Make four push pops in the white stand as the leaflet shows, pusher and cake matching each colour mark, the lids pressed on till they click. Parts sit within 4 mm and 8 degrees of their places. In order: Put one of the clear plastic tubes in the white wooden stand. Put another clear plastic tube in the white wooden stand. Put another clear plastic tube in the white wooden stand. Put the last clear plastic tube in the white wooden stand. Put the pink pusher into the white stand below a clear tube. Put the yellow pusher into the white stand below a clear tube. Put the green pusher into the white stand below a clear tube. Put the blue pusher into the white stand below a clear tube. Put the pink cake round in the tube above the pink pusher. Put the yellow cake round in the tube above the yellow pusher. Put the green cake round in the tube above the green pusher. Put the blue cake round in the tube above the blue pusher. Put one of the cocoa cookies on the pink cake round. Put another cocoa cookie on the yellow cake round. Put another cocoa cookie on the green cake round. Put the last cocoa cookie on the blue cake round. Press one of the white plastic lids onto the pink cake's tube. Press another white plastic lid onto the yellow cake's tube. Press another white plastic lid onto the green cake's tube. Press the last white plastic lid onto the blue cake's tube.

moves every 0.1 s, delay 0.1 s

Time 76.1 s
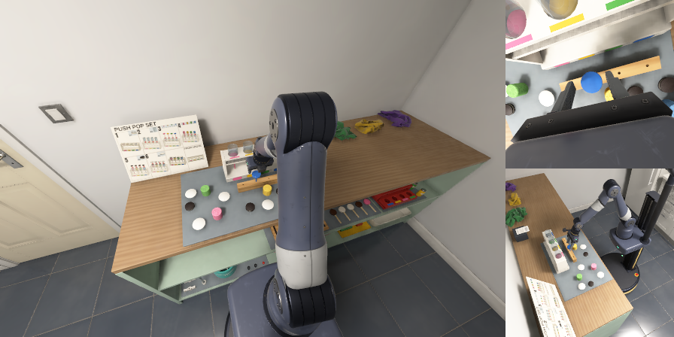C546 R505654396488592537596500530060e521539316 E483546

hold
R501505499
R501511499
R501513499
R501510500
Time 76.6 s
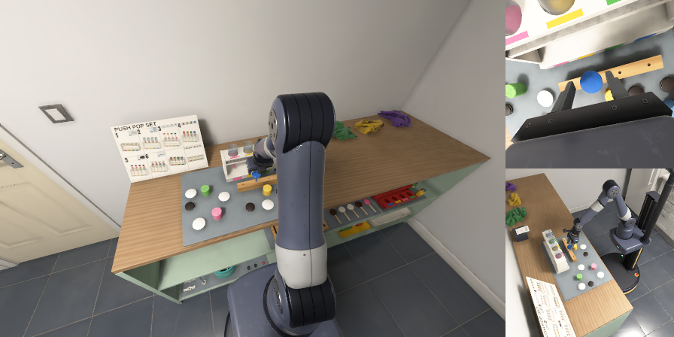C546 R505657396488592537596500530060e521540318 E483546

R500505500
hold
hold
R501499499500500500481
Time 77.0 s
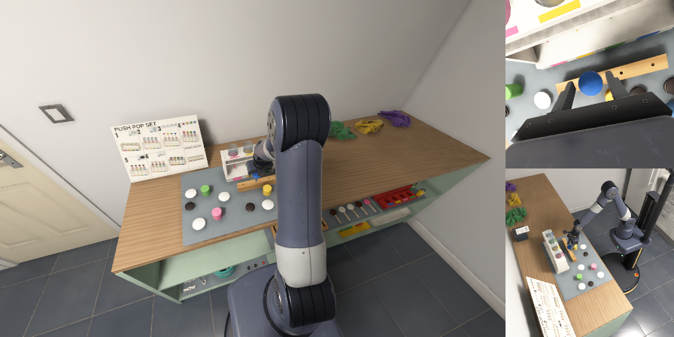C546 R505659396488592537596500530060e521541319 E483546

hold
hold
hold
hold
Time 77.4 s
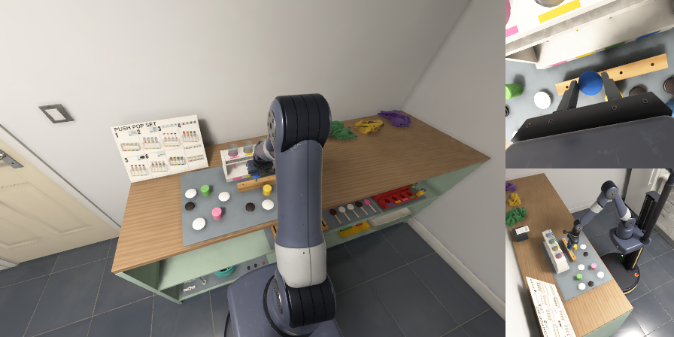C546 R505659396488592537596500530044e521541319 E483546

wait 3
R500488499
R500474499
R501464500
R503459502
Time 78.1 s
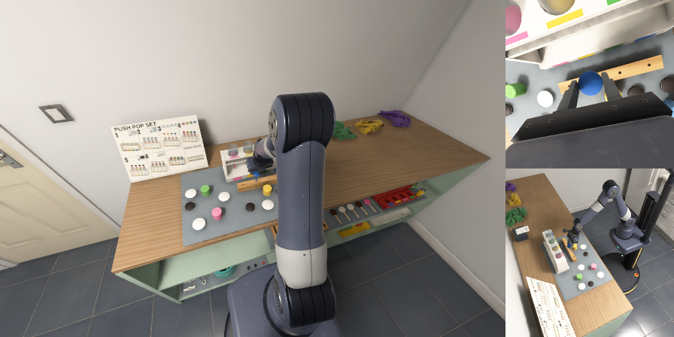C546 R505652396488592537596500530044e522537313 E483546

R508456509
R514454518
R518456525
R521458530
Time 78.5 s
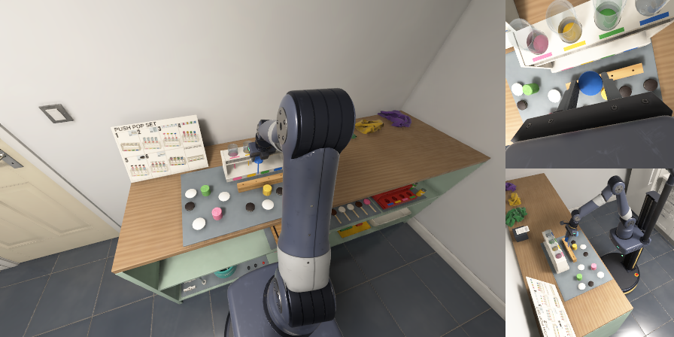C546 R509633402488592537596500530044e525535308 E483546

R523462532
R524465534
R524468535
R525470537
